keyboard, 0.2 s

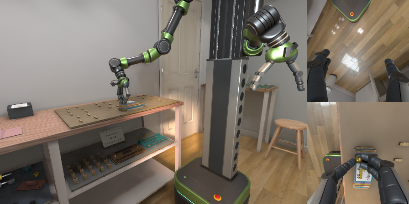R -195 209 993, 0 100 0, -74 0 67, 8, tips 0 -13 146, 12 14 147, -12 11 146. L 441 82 557, 0 100 0, 97 0 -25, 126, tips 0 75 145, 12 -74 147, -12 -74 147. Base. Camera 295, -1 22 98, 100 3 0

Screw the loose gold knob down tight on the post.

R> x1 thumb 0 -4 0 index 0 1 0 middle 0 -3 0
